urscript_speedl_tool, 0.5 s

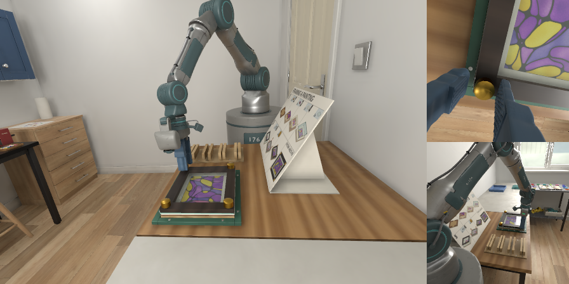R -129 300 642, 3 99 -10, -18 -9 -98, 38. Base. Camera 352, -3 32 95, 100 8 0

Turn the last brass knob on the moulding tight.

speedl(in_tool([0.030, -0.018, 0.001, 0.06, 0.11, -2.20]), a=5)
rq_move(148)
set_base([0.000, 0.000, 0.000])
